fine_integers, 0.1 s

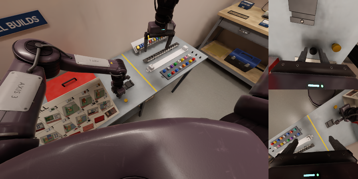R 536 -203 339, 0 0 -100, 0 100 0, 110. L 449 60 23, -8 16 -98, -87 -49 -1, 39. Base. Camera 123 -12 666, 48 -8 -87, -17 -99 0
53601,-20297,33948,5,-31395,-10,11000,44909,5951,2315,-26228,15313,2293,3928,0,0,0

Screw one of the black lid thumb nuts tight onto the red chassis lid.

53579,-20293,33958,5,-31389,-2,11000,44818,5904,2349,-26229,15321,2269,1328,3,-4,5
